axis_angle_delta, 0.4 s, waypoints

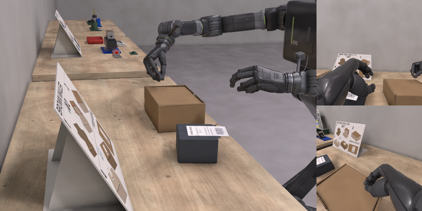R 638 -8 143, -14 54 -83, 97 26 0, 0, tips 15 42 124, 24 51 125, 6 50 125, -10 42 60, -22 40 55. L 474 306 187, 62 -62 -49, -75 -28 -60, 23, tips 15 -28 124, 24 -65 126, 6 -65 125, -10 -40 66, -21 -39 60. Base. Camera 979 1391 495, -22 -93 -31, -97 23 1

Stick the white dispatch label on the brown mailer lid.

right position: 0.0 0.0 0.0; rotation: -0.93 -0.33 -0.17 0.1; gripper: 0.0; thumb: 0.1 0.4 -0.1; index: 0.0 -0.2 -0.1; middle: 0.0 -0.2 -0.1; ring: 0.0 0.0 0.0; little: 0.0 0.0 0.0
left position: -0.5 2.2 1.3; rotation: 0.91 -0.41 -0.09 17.2; gripper: 2.3; thumb: 0.0 0.0 0.0; index: 0.0 0.0 0.0; ring: 0.0 -0.1 -0.1; little: 0.0 0.0 0.0
base: 0.0 0.0 0.0
